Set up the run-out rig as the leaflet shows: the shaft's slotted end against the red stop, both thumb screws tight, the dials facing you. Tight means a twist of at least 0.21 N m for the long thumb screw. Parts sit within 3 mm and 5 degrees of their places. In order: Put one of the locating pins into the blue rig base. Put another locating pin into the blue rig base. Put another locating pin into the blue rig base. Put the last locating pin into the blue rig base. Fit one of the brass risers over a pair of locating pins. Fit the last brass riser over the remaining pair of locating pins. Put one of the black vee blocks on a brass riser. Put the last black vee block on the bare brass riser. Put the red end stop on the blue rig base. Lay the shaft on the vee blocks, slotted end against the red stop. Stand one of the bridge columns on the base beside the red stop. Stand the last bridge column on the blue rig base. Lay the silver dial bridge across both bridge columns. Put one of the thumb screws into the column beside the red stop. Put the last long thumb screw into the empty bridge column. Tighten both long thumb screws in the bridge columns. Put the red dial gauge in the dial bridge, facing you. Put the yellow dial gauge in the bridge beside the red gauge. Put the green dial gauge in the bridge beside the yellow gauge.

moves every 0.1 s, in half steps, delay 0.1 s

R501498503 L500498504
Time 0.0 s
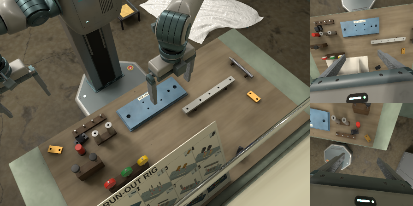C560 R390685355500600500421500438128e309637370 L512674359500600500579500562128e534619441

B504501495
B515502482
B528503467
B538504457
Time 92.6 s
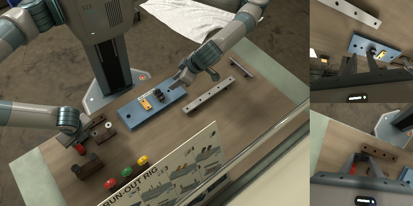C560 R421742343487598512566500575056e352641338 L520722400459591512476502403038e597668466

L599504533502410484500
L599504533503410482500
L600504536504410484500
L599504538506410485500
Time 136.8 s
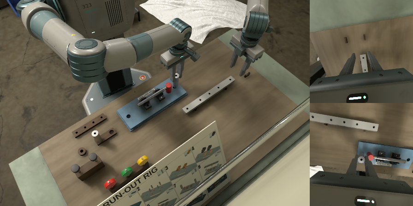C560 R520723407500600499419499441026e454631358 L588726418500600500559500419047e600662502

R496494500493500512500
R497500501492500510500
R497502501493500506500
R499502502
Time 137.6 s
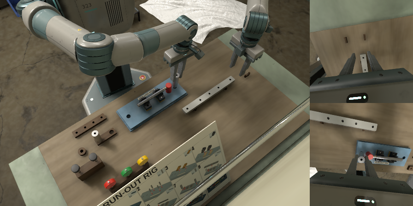C560 R520723407492599494420490441026e459631363 L587726418500600500559500419047e600662502

R497508501505500491500
R496510500506500490500
R494512500508500490500
R494516498508500490500
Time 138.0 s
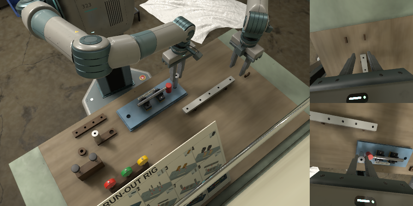C560 R519723406496600497419495441026e456631360 L587726418500600500559500419047e600662502

R499498502497500501500
R501496503
hold
hold
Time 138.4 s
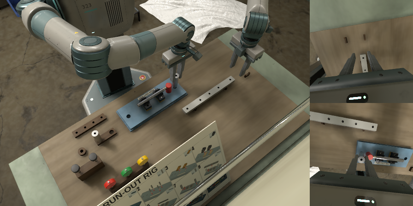C560 R520723406494600495419493441026e457631361 L588726418499600500559500419047e600662502

hold
hold
hold
R497500501
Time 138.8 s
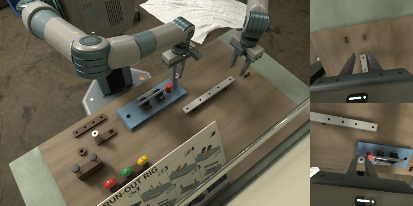C560 R520723406496600496419494441026e457631361 L588726418500600500559500419047e600662502

R497502501
R497504501
R497506501
R497504501
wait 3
R497502503
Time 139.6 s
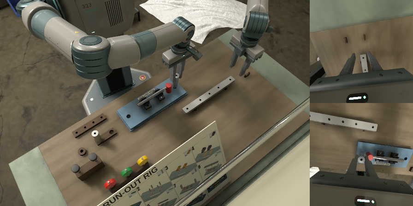C560 R520723406496600496419494441026e457631361 L588726418500600500559500419047e600662502

R499502502
R498502499
R496502499
hold
R494502500
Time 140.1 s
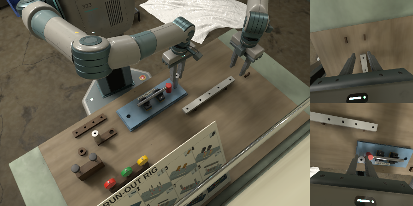C560 R520723406496600496419494441026e457631360 L588726418500600500559500419047e600662502

hold
R493504502
R495504502
R494502504
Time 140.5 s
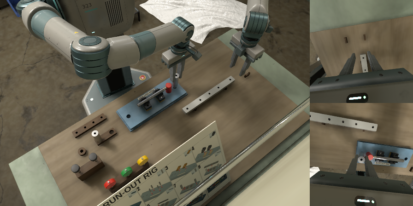C560 R519723406497600496419495441026e457631360 L588726418500600500559500419047e600662502

R496502505
hold
R499504504
R499504504
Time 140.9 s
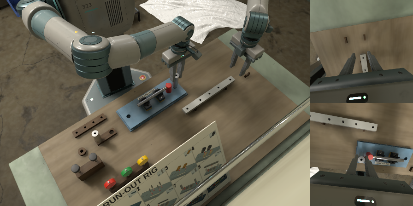C560 R520723407496600495419494441026e457631361 L588726418500600500559500419047e600662502

R500504504
R501502503
hold
R501504498
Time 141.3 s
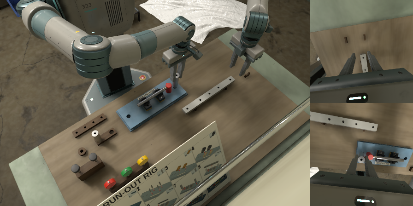C560 R520723407495600495419493441026e458631361 L588726418500600500559500419047e600662502

R499502497
R498502495
hold
R496502494
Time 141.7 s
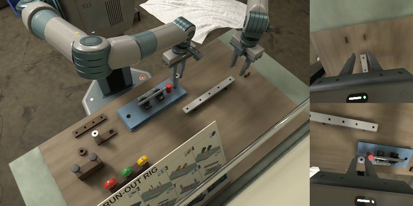C560 R520723406496600496419494441026e457632360 L588726418500600500559500419047e600662502

R494502493
R493502495
R491502496
R490502498
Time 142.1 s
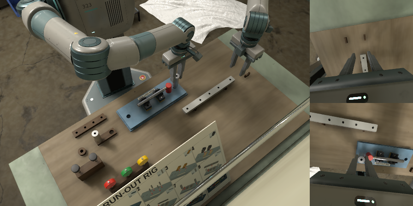C560 R520723406497600496419495441026e456632360 L588726418500600500559500419047e600662502

R489502500
R490502503
R495502502
R497504501
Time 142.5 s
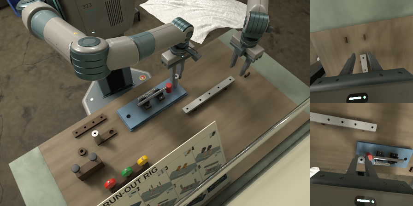C560 R519723406497600495419495441026e456631360 L588726418500600500559500419047e600662502

hold
hold
hold
R496502500
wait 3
R494502504
R493502506
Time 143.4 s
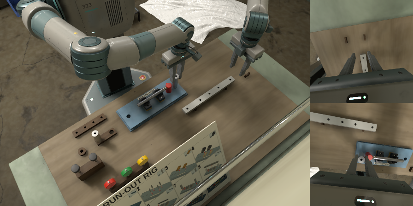C560 R519723406496600496419494441026e456631360 L588726418500600500559500419047e600662502

R495502509
R494504510
hold
R496504509
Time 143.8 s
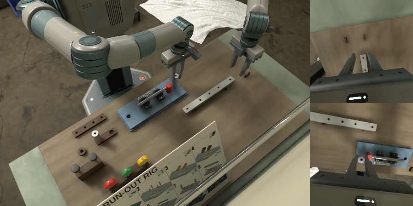C560 R519723406496600495419494441026e457631361 L588726418500600500559500419047e600662502

R498502510
R501502509
R503504510
R503504508
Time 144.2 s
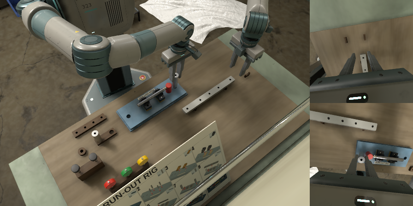C560 R519723407495600494419493441026e458631361 L587726418500600500559500419047e600662502

R506504507
R506502507
R508502507
R507502505
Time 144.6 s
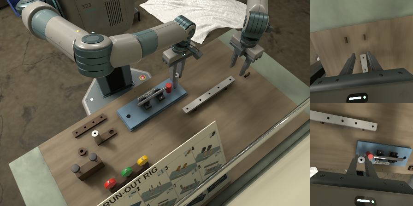C560 R519723407494600494419492442026e459631362 L587726418500600500559500419047e600662502

R507502503
R508502501
hold
R502500505
